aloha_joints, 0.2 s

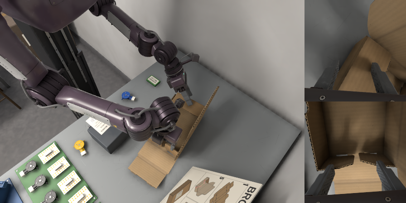R joints 8 -3 -7 83 -50 -93 -30, 458 -109 76, 0 0 -100, 100 -4 0, 73. L joints -18 -2 -16 103 11 -46 31, 467 103 82, 61 -12 -78, 35 -85 40, 56. Torso joints 886. Base. Camera 567 -350 749, -28 46 -84, 87 49 -2
[-0.321, -0.028, -0.287, 1.793, 0.199, -0.806, 0.537, 0.51, 0.147, -0.050, -0.119, 1.447, -0.881, -1.616, -0.526, 0.67, 0.886, 0.000, 0.000, 0.000]

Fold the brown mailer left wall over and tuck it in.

[-0.300, -0.022, -0.337, 1.754, 0.258, -0.785, 0.506, 0.51, 0.144, -0.030, -0.142, 1.434, -0.874, -1.588, -0.515, 0.67, 0.886, 0.000, 0.000, 0.000]
